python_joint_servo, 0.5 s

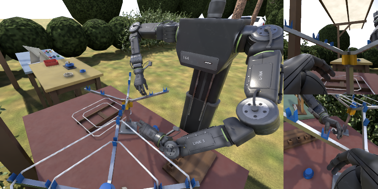R joints 81 96 -122 141 69 -30 22, 260 -224 236, -31 27 -91, 85 51 -14, 46, tips 13 10 105, 20 69 105, 5 69 106, -9 34 55, -18 33 50. L joints 56 22 -108 65 17 45 80, 423 -66 160, -41 -74 -53, -53 67 -53, 40, tips 12 -13 105, 20 -66 105, 5 -65 105, -9 -34 55, -18 -33 50. Torso joints 841. Base. Camera 774 274 641, -59 -62 -52, -72 69 1
right.servo_j([1.410, 1.670, -2.133, 2.454, 1.202, -0.522, 0.386])
right.gripper.move(0.046)
right.move_thumb(0.013, 0.010, 0.105)
right.move_index(0.020, 0.069, 0.105)
right.move_middle(0.005, 0.069, 0.106)
right.move_ring(-0.009, 0.034, 0.055)
right.move_little(-0.018, 0.033, 0.050)
left.servo_j([0.972, 0.379, -1.886, 1.138, 0.292, 0.792, 1.388])
left.gripper.move(0.040)
left.move_thumb(0.012, -0.013, 0.105)
left.move_index(0.020, -0.066, 0.105)
left.move_middle(0.005, -0.065, 0.105)
left.move_ring(-0.009, -0.034, 0.055)
left.move_little(-0.018, -0.033, 0.050)
torso.move(0.841)
base.move(0.000, 0.000, 0.000)

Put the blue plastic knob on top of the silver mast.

right.servo_j([0.878, 1.233, -2.077, 2.280, -0.240, -0.669, 1.594])
right.move_middle(0.005, 0.068, 0.105)
left.servo_j([0.970, 0.377, -1.887, 1.134, 0.292, 0.795, 1.386])
left.move_thumb(0.013, -0.012, 0.105)
left.move_index(0.019, -0.066, 0.105)
left.move_little(-0.018, -0.033, 0.049)
torso.move(0.842)
